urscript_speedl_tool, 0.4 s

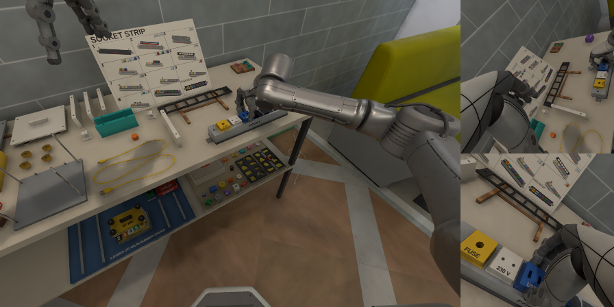R 58 451 595, 1 100 1, -48 0 88, 34, tips 14 24 134, 26 74 136, 7 74 135, -11 47 60. L -263 129 376, 0 100 0, -14 0 -99, 104, tips 9 10 133, 25 -112 135, 7 -113 135, -11 -113 131. Base. Camera 1363, 0 75 66, 100 0 0

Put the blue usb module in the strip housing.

speedl(in_tool([0.000, 0.000, 0.004, 0.00, 0.00, 0.00]), a=5) # right
rq_move(208) # right
set_thumb([0.000, 0.000, 0.000]) # right
set_index([0.000, 0.000, 0.000]) # right
set_middle([0.000, 0.000, 0.000]) # right
set_ring([0.000, 0.000, 0.000]) # right
speedl(in_tool([0.000, 0.000, 0.000, 0.00, 0.00, 0.00]), a=5) # left
rq_move(0) # left
set_thumb([0.000, 0.000, 0.000]) # left
set_index([0.000, 0.000, 0.000]) # left
set_middle([0.000, 0.000, 0.000]) # left
set_ring([0.000, 0.000, 0.000]) # left
set_base([0.000, 0.000, 0.000])
